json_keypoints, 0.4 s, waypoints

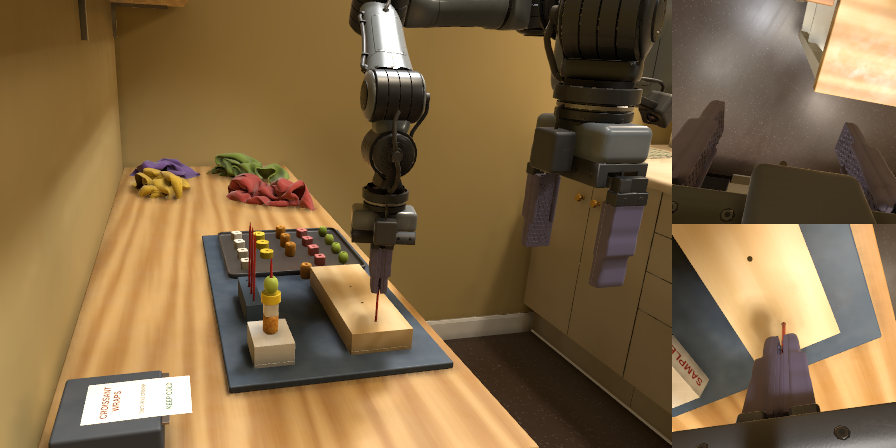R 439 14 113, 0 0 -100, -97 26 0, 2. L 390 372 293, 0 0 -100, 0 -100 0, 94. Base. Camera 746 806 471, -27 -92 -30, -96 27 4
{"right": {"points": [438.3, 13.8, 233.4, 449.6, 11.1, 113.5, 427.9, 17.0, 113.4]}, "left": {"points": [390.3, 372.0, 413.4, 390.3, 314.9, 293.4, 390.4, 428.9, 293.3]}, "base": [0.0, 0.0, 0.000]}

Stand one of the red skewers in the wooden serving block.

{"right": {"points": [438.4, 13.9, 233.6, 459.8, 8.5, 113.7, 417.8, 19.9, 113.5]}, "left": {"points": [390.5, 372.2, 413.0, 390.5, 315.2, 293.0, 390.5, 429.2, 293.0]}, "base": [0.1, -0.2, 0.000]}
